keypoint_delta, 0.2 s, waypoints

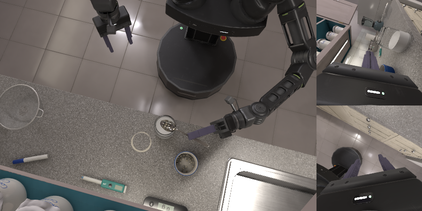R -138 809 416, 7 98 -16, -90 0 -43, 66. L 119 841 80, -94 -6 -32, -8 100 4, 2. Camera 968, 0 98 22, 100 0 0

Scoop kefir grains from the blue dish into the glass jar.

R500500500 L499499501499499503497508503
